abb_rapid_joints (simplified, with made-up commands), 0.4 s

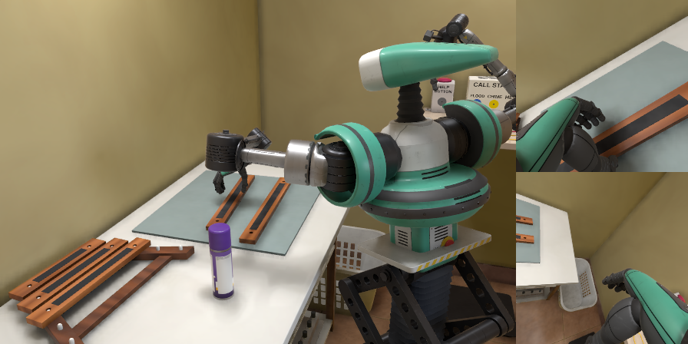R joints 125 89 -64 117 -83 104 -151, 366 -371 380, 0 0 -100, 100 0 0, 96, tips 15 -12 123, 21 106 124, 4 106 125, -13 107 122, -28 104 102. L joints 103 44 -105 95 53 -80 107, 610 232 56, 9 -6 -99, -68 -74 -2, 58, tips 15 -10 124, 21 -84 126, 4 -83 126, -12 -84 122, -28 -86 109. Torso joints 217. Base. Camera -752 877 698, 82 -45 -36, -49 -87 -3
T_ROB_R: MoveAbsJ [125.4,88.9,-63.8,116.9,-83.0,103.9,-151.2], v10, fine, tool0;
T_ROB_R: g_MoveTo 96.0;
T_ROB_R: Set_thumb [15.0,-12.0,123.1];
T_ROB_R: Set_index [21.1,105.6,124.2];
T_ROB_R: Set_middle [4.0,106.3,125.3];
T_ROB_R: Set_ring [-12.5,106.7,121.6];
T_ROB_R: Set_little [-28.1,104.4,102.2];
T_ROB_L: MoveAbsJ [103.0,44.4,-104.8,95.1,52.9,-80.3,107.3], v10, fine, tool0;
T_ROB_L: g_MoveTo 58.3;
T_ROB_L: Set_thumb [14.7,-10.2,124.1];
T_ROB_L: Set_index [20.9,-83.5,125.6];
T_ROB_L: Set_middle [4.3,-83.3,125.6];
T_ROB_L: Set_ring [-12.2,-84.2,121.7];
T_ROB_L: Set_little [-27.6,-85.8,109.3];
Set_torso [217.3];
Set_base [0.0,0.0,0.0];

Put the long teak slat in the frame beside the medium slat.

T_ROB_R: MoveAbsJ [125.4,89.0,-63.8,116.9,-83.0,103.9,-151.2], v10, fine, tool0;
T_ROB_L: MoveAbsJ [99.5,43.7,-105.4,93.6,50.5,-77.5,108.4], v100, fine, tool0;
T_ROB_L: g_MoveTo 47.6;
T_ROB_L: Set_thumb [14.7,-16.1,125.1];
T_ROB_L: Set_index [20.9,-78.5,125.6];
T_ROB_L: Set_middle [4.3,-78.3,125.6];
T_ROB_L: Set_ring [-12.2,-79.2,121.7];
T_ROB_L: Set_little [-27.6,-81.7,109.4];
